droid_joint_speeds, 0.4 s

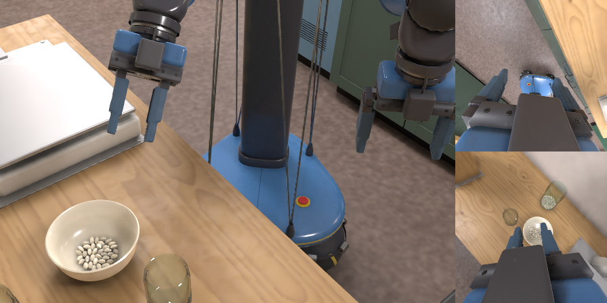R joints -10 33 88 -14 -77 -9, 750 -150 1098, 71 -11 -69, 16 -93 32, 39. L joints 0 48 64 0 -113 0, 683 216 1057, 0 0 -100, 0 -100 0, 94. Torso joints 742. Camera 1276 45 1557, -73 -9 -67, -13 99 1

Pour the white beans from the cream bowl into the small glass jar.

[0.00, 0.00, -0.01, 0.00, 0.01, 0.00, 0.59, 0.00, -0.01, 0.00, 0.00, 0.00, 0.00, 0.00, -0.089]
